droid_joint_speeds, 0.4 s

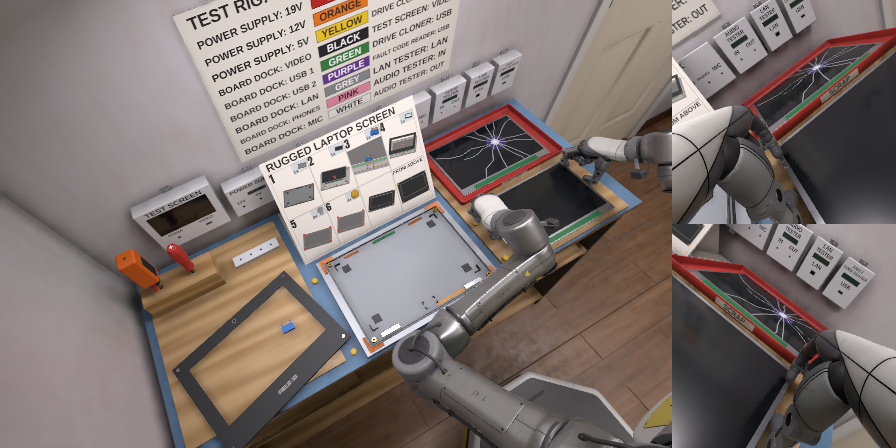R joints 34 79 -63 116 27 -32 67, 610 -356 822, 12 12 -99, 97 20 14, 27, tips 15 21 122, 17 81 124, 6 47 80, -11 43 71. L joints 45 23 -65 109 10 -80 73, 611 -48 822, 12 -12 -99, -97 20 -14, 27, tips 15 -21 122, 17 -81 124, 7 -47 80, -11 -44 72. Torso joints 680. Base. Camera 272 481 1726, 51 -17 -85, -47 -88 -10

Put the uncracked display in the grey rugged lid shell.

[0.00, -0.03, 0.00, 0.01, -0.02, -0.03, 0.01, 0.74, 0.000, 0.000, 0.000, 0.000, 0.000, 0.000, 0.000, 0.000, 0.000, 0.000, 0.000, 0.000, 0.01, -0.03, -0.01, -0.03, -0.01, -0.01, 0.00, 0.75, 0.000, 0.000, 0.000, 0.000, 0.000, 0.000, 0.000, 0.000, 0.000, 0.000, 0.000, 0.000, 0.000, 0.000, 0.000, 0.000]
